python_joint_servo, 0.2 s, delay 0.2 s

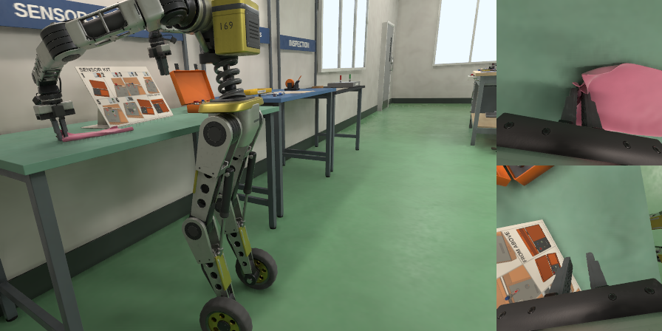R joints 98 52 -94 108 -87 100 -16, 415 -252 1045, -5 -16 -99, -94 33 0, 25. L joints 67 37 -85 65 -99 74 7, 528 252 833, -2 -7 -100, -35 -93 7, 9. Torso joints 462. Base. Camera -487 1049 1011, 35 -90 -28, -94 -35 -5
right.servo_j([1.715, 0.910, -1.636, 1.880, -1.518, 1.751, -0.272])
right.gripper.move(0.025)
left.servo_j([1.177, 0.642, -1.480, 1.136, -1.724, 1.295, 0.129])
left.gripper.move(0.009)
torso.move(0.462)
base.move(0.000, 0.000, 0.000)

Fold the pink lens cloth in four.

right.servo_j([1.716, 0.909, -1.636, 1.878, -1.518, 1.751, -0.274])
left.servo_j([1.167, 0.633, -1.478, 1.139, -1.712, 1.292, 0.135])
left.gripper.move(0.008)
